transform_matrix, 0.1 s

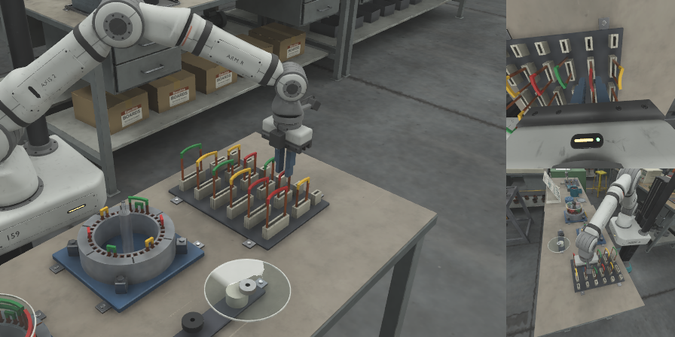R 488 497 958, 0 0 -100, 100 9 0, 17. Camera 1246 -345 1675, -60 59 -54, 68 73 3
matrix: -0.093 0.996 0.003 0.488 0.996 0.093 -0.003 0.497 -0.003 0.003 -1.000 0.958; gripper: 0.017

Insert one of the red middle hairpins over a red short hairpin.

matrix: -0.093 0.996 0.004 0.488 0.996 0.093 -0.002 0.497 -0.003 0.003 -1.000 0.954; gripper: 0.000
